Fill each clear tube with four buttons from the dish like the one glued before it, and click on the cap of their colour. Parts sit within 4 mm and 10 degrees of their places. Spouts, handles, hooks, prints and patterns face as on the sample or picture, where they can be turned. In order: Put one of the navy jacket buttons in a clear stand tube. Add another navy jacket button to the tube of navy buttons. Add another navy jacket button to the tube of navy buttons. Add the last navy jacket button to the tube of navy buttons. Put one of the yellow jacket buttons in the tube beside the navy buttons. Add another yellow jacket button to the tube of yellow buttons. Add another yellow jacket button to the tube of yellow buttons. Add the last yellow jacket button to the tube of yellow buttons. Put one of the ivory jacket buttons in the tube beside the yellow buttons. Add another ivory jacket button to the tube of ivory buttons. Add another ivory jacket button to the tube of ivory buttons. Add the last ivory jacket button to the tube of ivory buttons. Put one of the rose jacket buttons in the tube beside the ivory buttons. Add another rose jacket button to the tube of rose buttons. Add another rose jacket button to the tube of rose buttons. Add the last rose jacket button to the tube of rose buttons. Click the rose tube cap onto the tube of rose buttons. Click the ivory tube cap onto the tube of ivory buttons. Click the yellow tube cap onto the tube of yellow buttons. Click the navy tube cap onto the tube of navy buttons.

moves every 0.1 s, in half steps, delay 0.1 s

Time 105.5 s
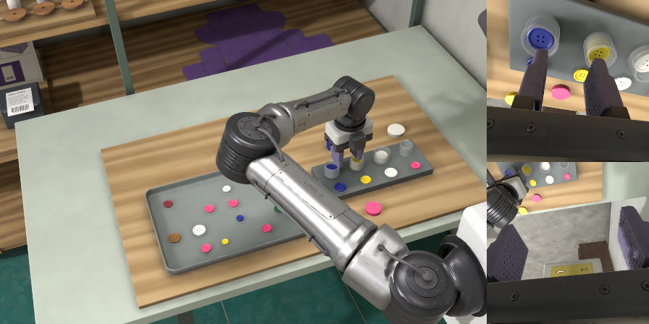C545 R583668538500600500595500532094e644655495 L541762507500600500591500541039e487695450

L404502460498490501500e443504428
L404502460498488501500e450500428
L406502459500488500500e453504425
L403502459500490500500e458508425
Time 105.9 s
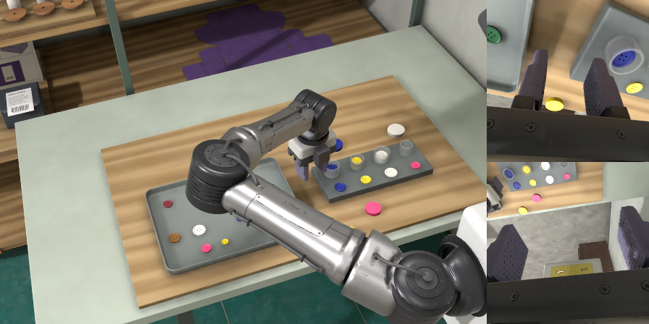C545 R583668538500600500595500532094e644655495 L522762500500600500588500547039e474696434

L403502459500490500500e463510426
L404502460500490500500e468510426
L406502459500490500500e473512429
L403502459498490501500e476514432
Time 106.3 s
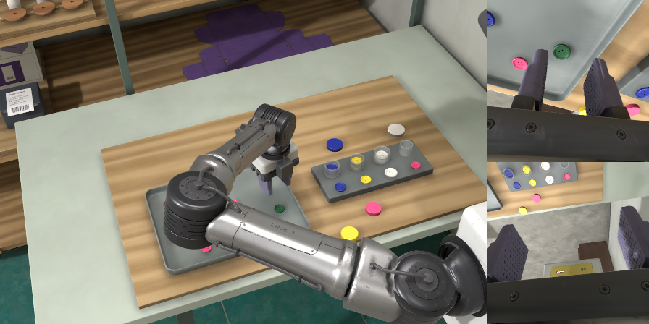C545 R583668538500600500595500532094e644655495 L499763490500600501583500555039e465698417

L403502459498488501500e481510436
L404504460500488500500
L407504461500490500500
L410510461500490500500
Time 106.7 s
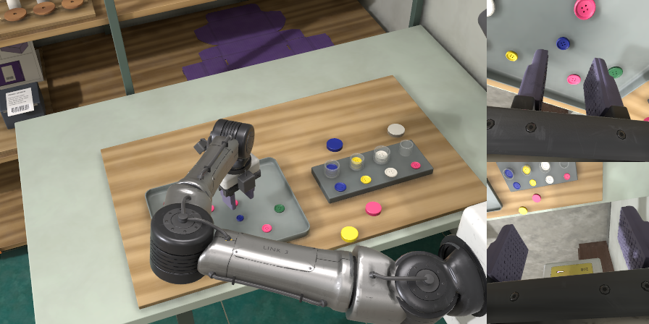C545 R583668538500600500595500532094e644655495 L478763480500600500578500562039e461701402

L416518464500490500500
L436528473501492502500
L456534481499494503500
L478532493
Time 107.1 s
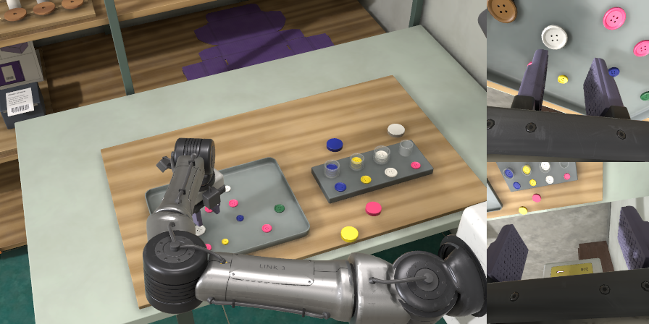C545 R583668538500600500595500532094e644655495 L461766473501600500574499567039e459705393

L493524497500498500500e501498504
L500512500e501496504
hold
L500502500
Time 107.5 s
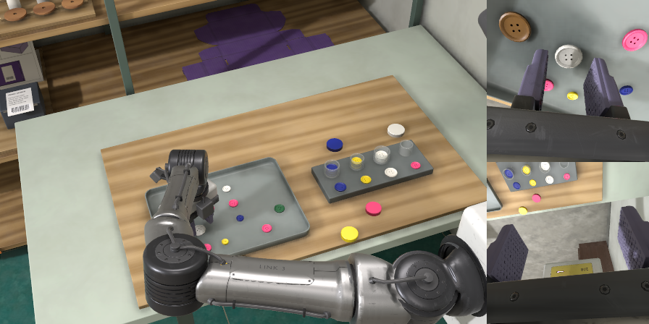C545 R583668538500600500595500532094e644655495 L457772472500600500573500569039e459705392

hold
L500502500
L500510500
L501522502
L501524502
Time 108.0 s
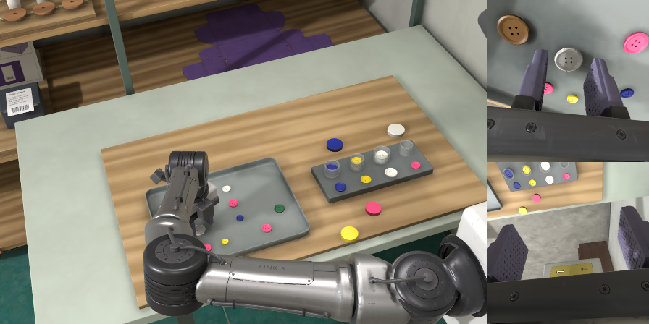C545 R583668538500600500595500532094e644655495 L457774472500600500573500569039e459706393

L500518500
hold
L500504500
L500500500500498500461
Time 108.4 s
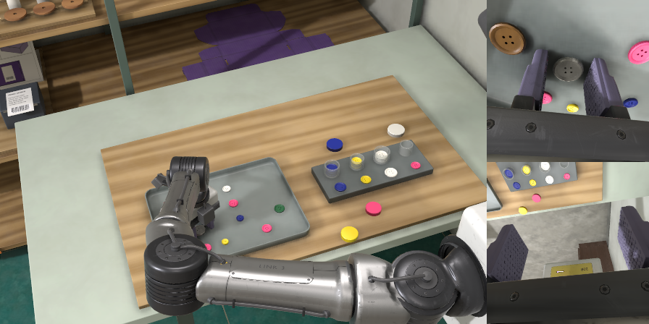C545 R583668538500600500595500532094e644655495 L457777472500600500573500569039e459707394

hold
L500500500500500500500
L500500500
hold
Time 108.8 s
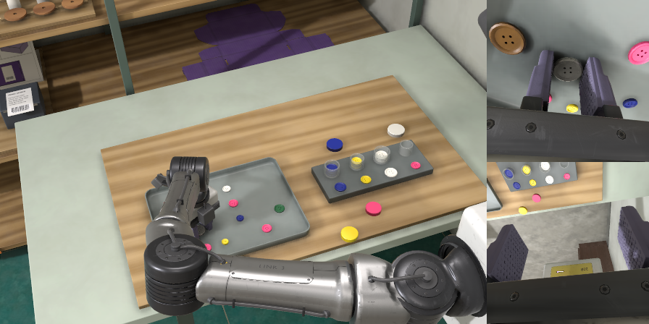C545 R583668538500600500595500532094e644655495 L457777472500600500572500569029e459707394

hold
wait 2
L500482500500504500500
L504462502500508500500
L524442511500512500500
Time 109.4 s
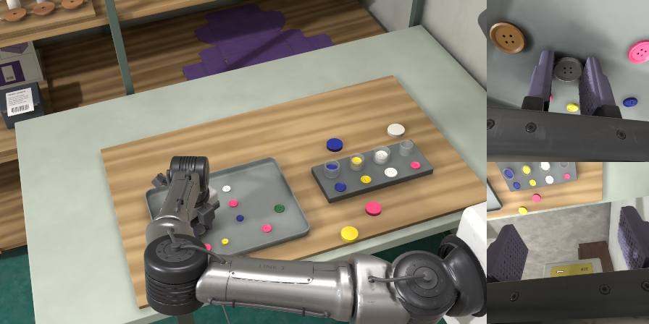C545 R583668538500600500595500532094e644655495 L457776472500600500573500568028e459707393

L547434520500514500500
L573448531500516500500e505474530
L590468539500516500500e508474545
L598484543500516500500e511480557
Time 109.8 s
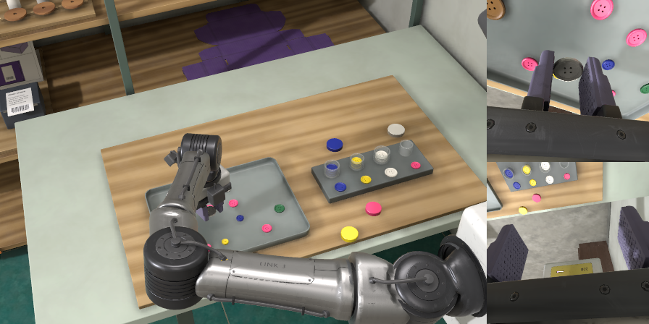C545 R583668538500600500595500532094e644655495 L464765475500600500579500562028e460702396

L600494542499516498500e515484567
L600498542499516498500
L600500542500516500500
L601500544502516499500
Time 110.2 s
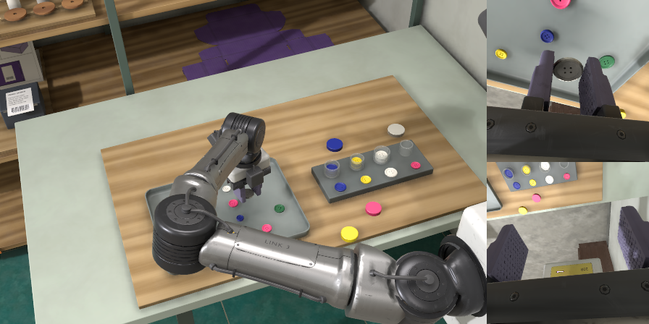C545 R583668538500600500595500532094e644655495 L488761485500600500586500550028e463698409

L601498544502516499500e532488577
L600498542500516500500e537484578
L598498543500516500500e543488579
L598498543499516498500e546492577
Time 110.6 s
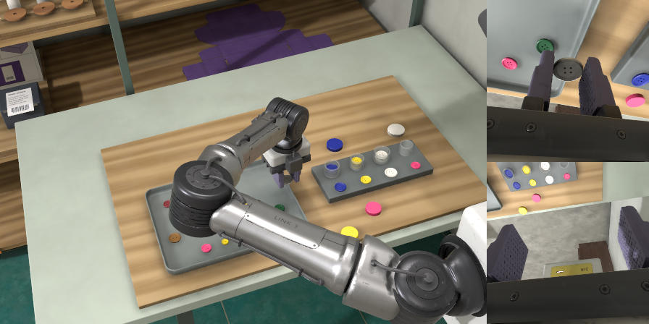C545 R583668538500600500595500532094e644655495 L510761494499600500592501539028e470696426

L600498542499516498500e550496575
L600498542502516499500e557496575
L600500542502516499500e563494573
L598498543500516500500
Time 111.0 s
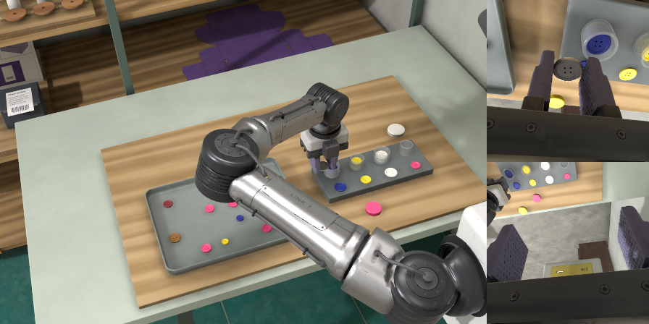C545 R583668538500600500595500532094e644655495 L532761504500600500596500528028e481695443

L598500543500516500500
L596502540502516499500
L589506537502516499500
L573510531500512500500
